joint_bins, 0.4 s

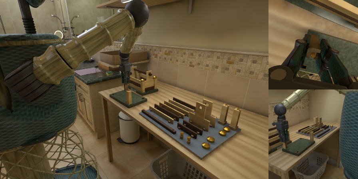R joints 120 -6 64 98 -61 -60 69, 561 291 107, 0 0 -100, 35 -94 0, 23. Torso joints 575. Base. Camera 283 -859 491, 27 89 -36, 95 -30 -3

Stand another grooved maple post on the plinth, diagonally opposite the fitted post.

128 128 128 127 128 128 127 101 128 128 128 128
